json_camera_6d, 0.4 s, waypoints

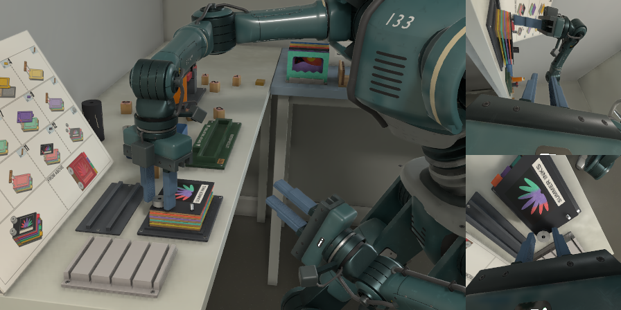R -125 73 928, -2 91 42, 83 25 -50, 34. L 74 65 885, -69 -58 43, 34 -78 -52, 24. Base. Camera 517, 2 -91 -42
{"right": {"position": [-0.125, 0.073, 0.928], "rotation": [0.560, -0.336, 0.757, 0.828, 0.252, -0.501], "gripper": 0.034}, "left": {"position": [0.074, 0.065, 0.885], "rotation": [-0.636, 0.209, -0.743, 0.345, -0.785, -0.515], "gripper": 0.024}, "base": [0.000, 0.000, 0.000]}

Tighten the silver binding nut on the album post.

{"right": {"position": [-0.125, 0.073, 0.928], "rotation": [0.677, -0.296, 0.674, 0.736, 0.298, -0.608], "gripper": 0.022}, "left": {"position": [0.074, 0.065, 0.885], "rotation": [-0.636, 0.209, -0.743, 0.345, -0.785, -0.515], "gripper": 0.024}, "base": [0.000, 0.000, 0.000]}
